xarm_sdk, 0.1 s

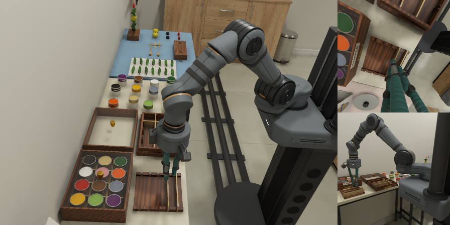R 519 300 79, 0 -1 -100, -39 -92 0, 21. Base. Camera 568 940 802, -4 -80 -60, -100 -1 7
arm.set_servo_cartesian([519.1, 300.5, 78.7, 179.7, -0.3, -22.6])
arm.set_gripper_position(138)
base.move(0.0, 0.0, 0.0)

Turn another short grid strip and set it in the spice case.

arm.set_servo_cartesian([518.1, 318.5, 68.7, 180.4, -0.5, -28.2])
base.move(0.0, -0.1, 0.0)
